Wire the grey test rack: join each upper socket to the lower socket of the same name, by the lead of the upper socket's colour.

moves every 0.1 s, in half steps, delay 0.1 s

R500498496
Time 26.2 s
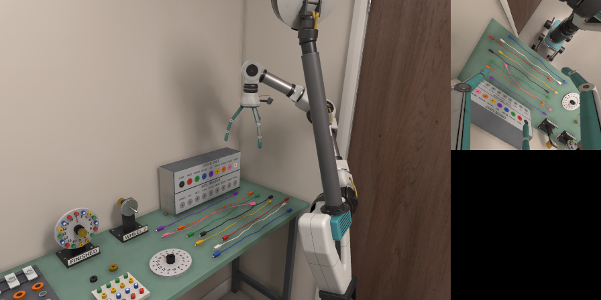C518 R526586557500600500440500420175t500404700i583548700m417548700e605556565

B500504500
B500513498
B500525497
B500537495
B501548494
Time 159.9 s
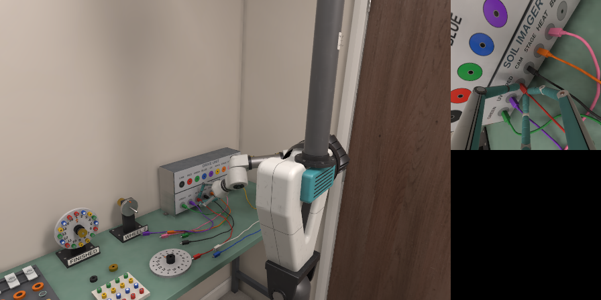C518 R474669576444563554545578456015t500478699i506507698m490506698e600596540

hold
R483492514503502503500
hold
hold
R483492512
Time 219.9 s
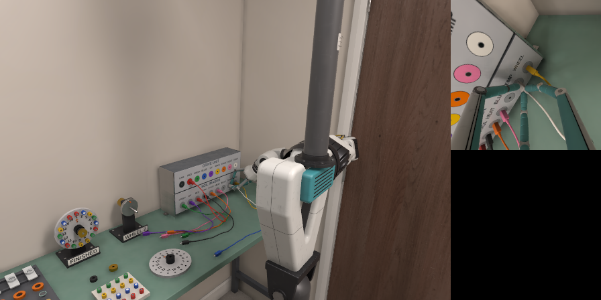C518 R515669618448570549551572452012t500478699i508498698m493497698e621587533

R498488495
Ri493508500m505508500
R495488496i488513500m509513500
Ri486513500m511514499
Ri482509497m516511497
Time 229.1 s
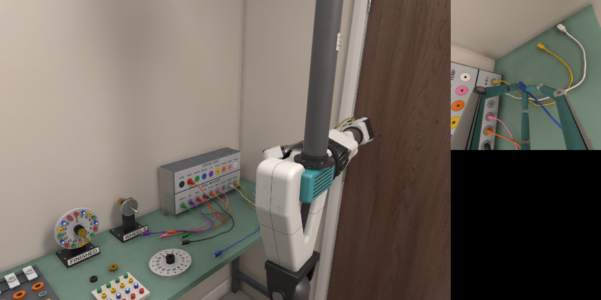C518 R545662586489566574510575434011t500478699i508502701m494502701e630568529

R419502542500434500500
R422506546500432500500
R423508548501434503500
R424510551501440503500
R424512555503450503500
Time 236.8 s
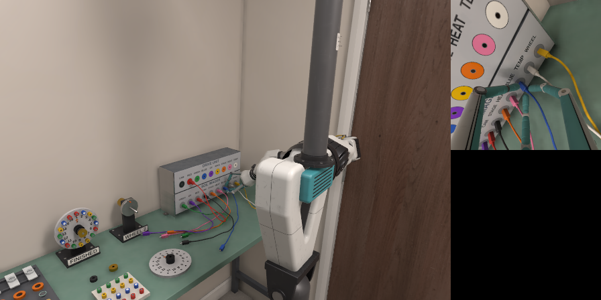C518 R508668610442562554545579458020t500478699i512507699m488507699e622588532

Re510550478
Re509558476
Re507568470
Re505578465
Re501588459
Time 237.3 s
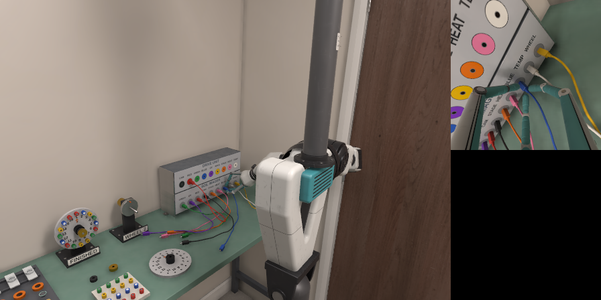C518 R508669609442562553545579458020t500478699i512507699m488507699e624598528

R502496496e493598453
Re486604449
Re477608445
Re467608443
Re456608442
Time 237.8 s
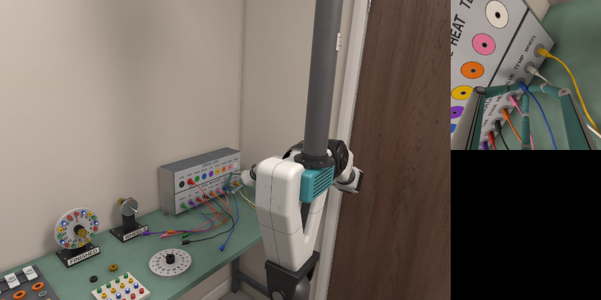C518 R508668609442562553545579458020t500478699i512507699m488507699e621621517

Re445604442
Re435602441
Re426596442
Re421586446
R502498496e439560461
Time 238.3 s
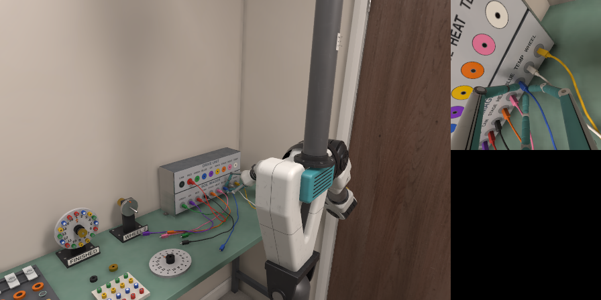C518 R508668609442562553545579458020t500478699i512507699m488507699e609641505

Re462534478
hold
hold
hold
R502496496
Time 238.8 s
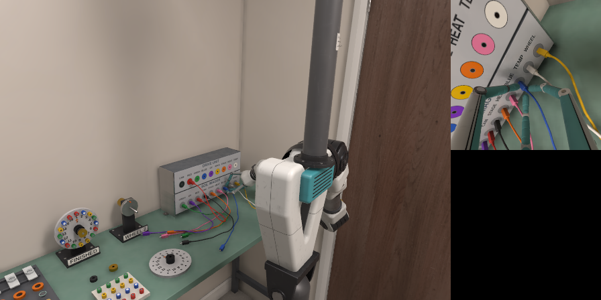C518 R508668609442562554545579458020t500478699i512507699m488507699e604646502

R508486486
R518476471
R526460448500494500500
R532452426500486500500
R529444408500472500500
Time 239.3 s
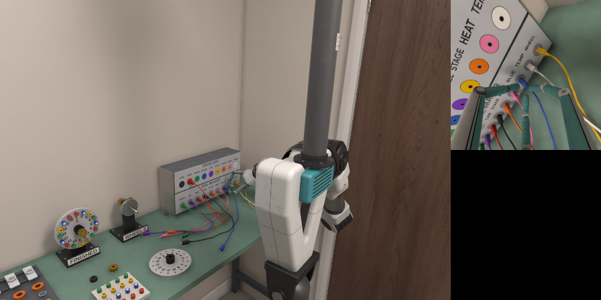C518 R511665605442562553546579459020t500478699i512507699m488507699e607645500

R523446396499458497500e571472480
R517446387499440497500e564466490
R509448381499428497500
R502452376498422499500
R495454372498418499500
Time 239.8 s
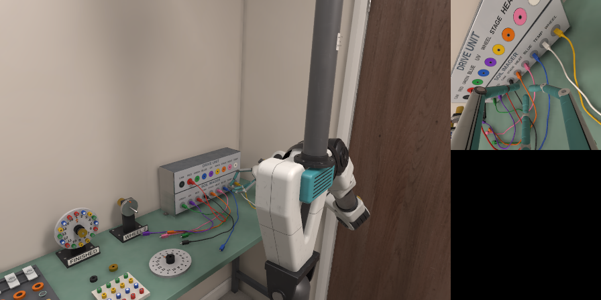C518 R514655582429563530558578476020t500478699i512507699m488507699e621640497

R489458372498418499500
R484458372499416497500e501470540
R480462372499416497500
R476466370499416497500
R474474369499418497500
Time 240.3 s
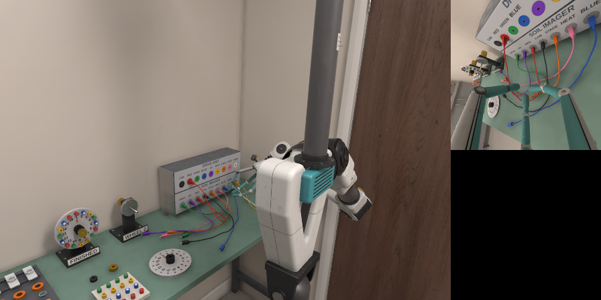C518 R511647554425565488564576511020t500478699i512506699m488507699e624633503

R472482368501418498500
R471494368501418498500
R470506369501418498500e439494551
R470528374501418498500
R469550385501422498500
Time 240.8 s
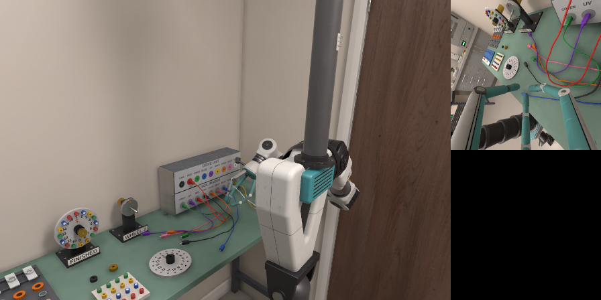C518 R506646526444566450549575545020t500478699i512506699m488507699e617629514

R474574402501432498500e439504532
R480592423501444498500e451506520
R488596444501462498500
R493592464500478500500
R497576479
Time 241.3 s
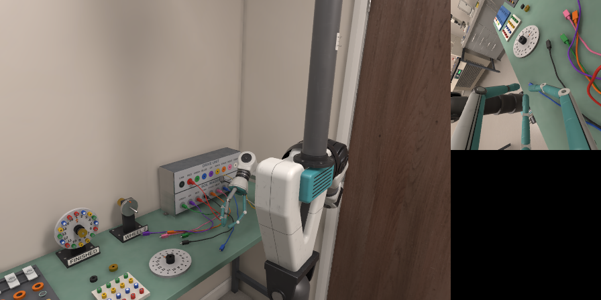C518 R503662508470567432528574561020t500478699i512506699m488507699e605631519

R501556489502496501500
R501534494
hold
hold
hold
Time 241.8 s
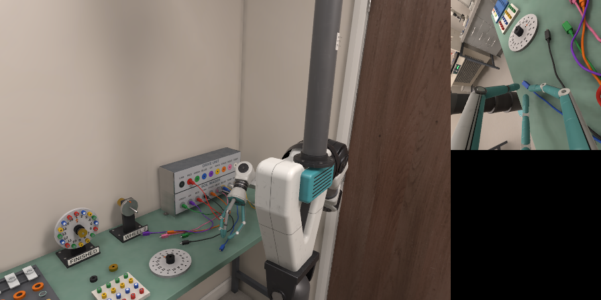C518 R503672506471567431526574562020t500478699i512506699m488507699e604633517

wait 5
R501498498
hold
R500498500
hold
R501498498
hold
hold
R495510487500498500500
R490522478500494500500
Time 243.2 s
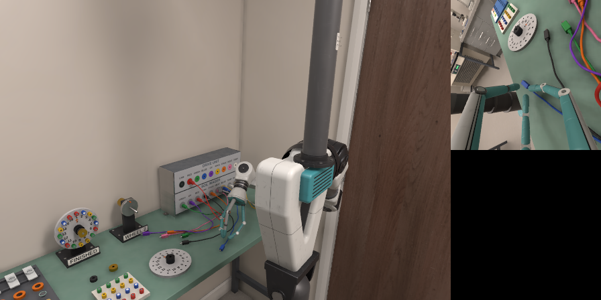C518 R503672507471567432526574562020t500478699i512506699m488507699e604634517

R488530474
R490532478
R491526481
R495518482
R497510488
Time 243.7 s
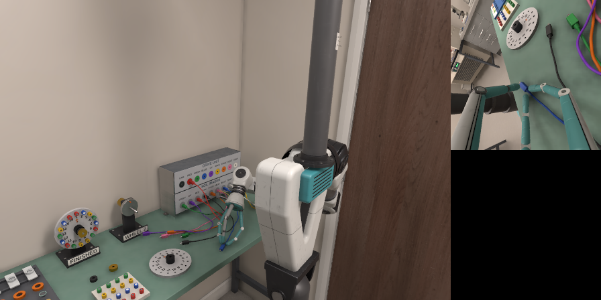C518 R501678503473567431524574562020t500478699i512506699m488507699e602636515

hold
Ri500501501
R500500496i500502502m500503501
Ri500503503m500504502
Ri500505502m500505502
Ri499505502m501505502
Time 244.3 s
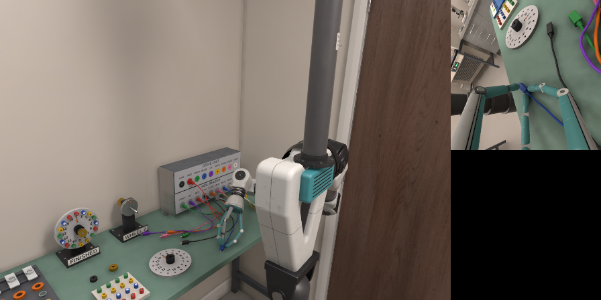C518 R501678502473567431524574562018t500478699i511505700m489505699e602636515

R500502496i487498497m511499499
Ri485498496m512499498
Ri484496494m514497496
Ri484496494m516497494
hold
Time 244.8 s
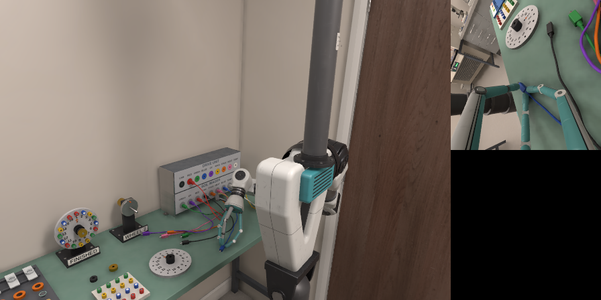C518 R501679502473567431524574562013t500478699i507504700m492504700e602636515

Rm517498494
hold
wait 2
R505482498i494498497m507498497
R514462502i490497495m511496495
R533440509i487496493m516495493
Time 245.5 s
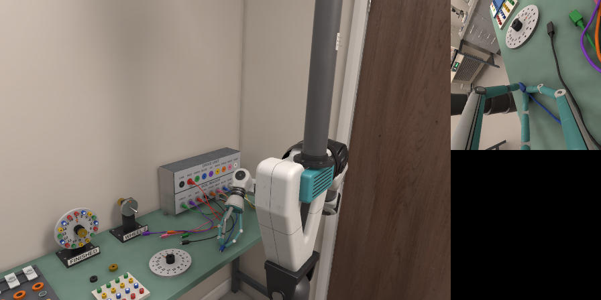C518 R501678502473567431524574562013t500478699i508503699m492503699e602636515

R556428517i482496492m520495492e548464511
R590438528i478496491m523495491e575452504
R620458540i476498491m524497491e597442494
R644478546498502499500e614432482
R652490548498504499500e617432470
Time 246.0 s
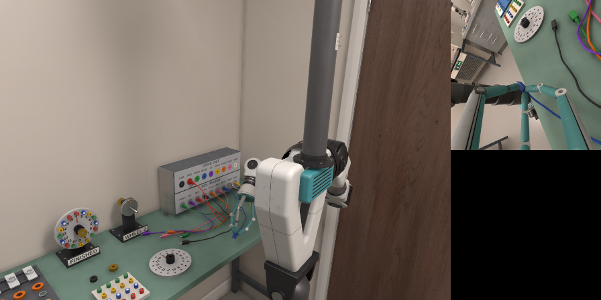C518 R517667507473567431525574562011t500478699i507501698m494501698e613629516

R642494545500516500500e615440451
R621490544500530500500
R584474552500544500500
R548458559501556498500
R512446565501562498500
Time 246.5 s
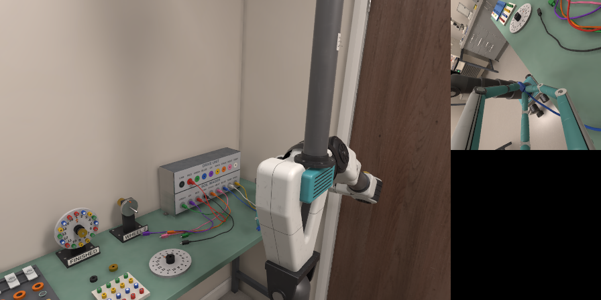C518 R540665518460566437535575556011t500478699i507501698m494501698e635619506

R489440563501566498500
R471440559500566500500
R459438556500568500500
R453440555500568500500
R447440553500568500500
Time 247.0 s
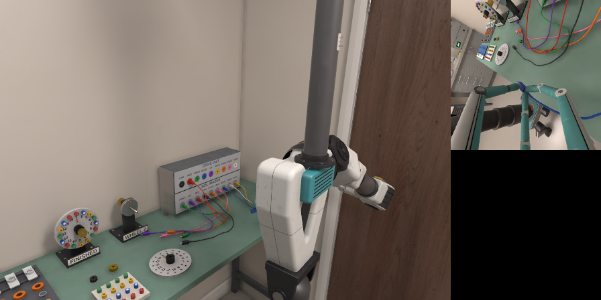C518 R535654532437567461557574535011t500478699i507501698m494501698e641620497

R444444551499568502500
R439448551499568502500
R436454552500568500500
R433460555502568501500
R430466556502568501500
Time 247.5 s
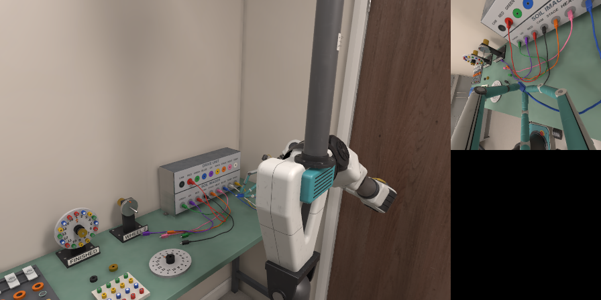C518 R522643547426568497567574503011t500478699i507501698m494501698e641621496

R428470555501568503500
R426476556501568503500
R423482557501568503500
R422488559501568503500e447476581
R420492560501566503500e429482588
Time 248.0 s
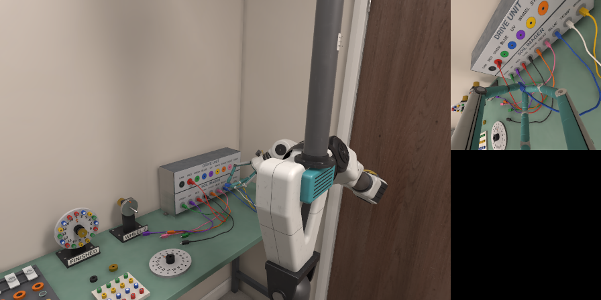C518 R507640561432567530561574473011t500478699i507501698m494501698e635616508

R420496564501562503500e409494588
R418498568502554501500e393514579
R423502568502540501500
R428506561
R442506550
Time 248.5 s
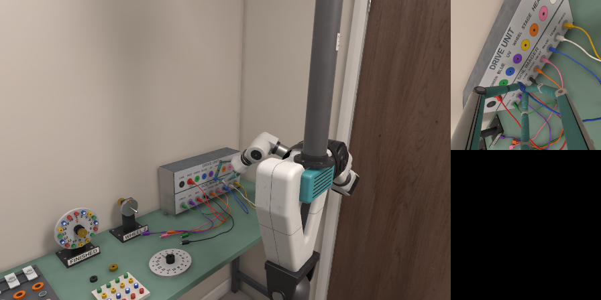C518 R494640575445567550549574455011t500478699i507501698m494501698e619617521

R457506535
R476502520500502500500
hold
hold
R499498497
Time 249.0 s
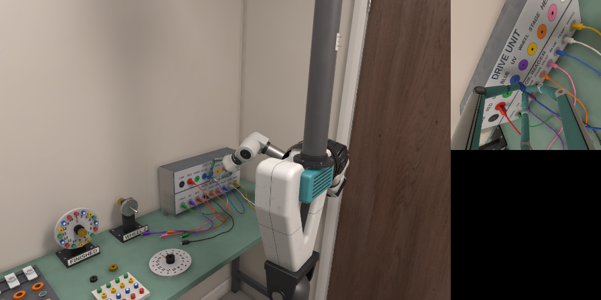C518 R487642581447567552548574453011t500478699i507501698m494501698e608621525

hold
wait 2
R496500498505502504500
R493502501509502509500
R490502502
R489500504
